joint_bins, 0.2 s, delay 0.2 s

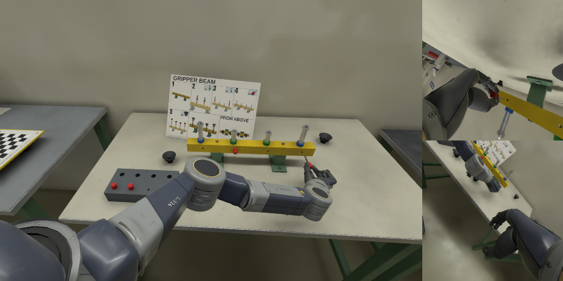R joints 80 59 -51 98 83 -99 -35, 420 -382 192, 0 0 -100, 76 65 0, 52, tips 15 13 125, 24 80 126, 6 80 125, -10 40 66, -21 39 60. L joints -12 70 -97 44 4 -46 -28, 713 -85 90, 94 35 0, -27 72 64, 8, tips 14 -35 124, 24 -55 126, 6 -61 125, -11 -43 56, -22 -42 51. Torso joints 574. Base. Head 24 39. Camera 112 31 626, 71 32 -63, 41 -91 0

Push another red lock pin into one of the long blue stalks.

128 128 128 128 128 128 128 137 128 128 128 128 128 128 128 128 128 128 128 128 128 128 128 128 128 128 128 128 128 128 0 128 128 128 128 128 128 128 128 128 128 128 128 128 128 128 128 128 128 128 128 128
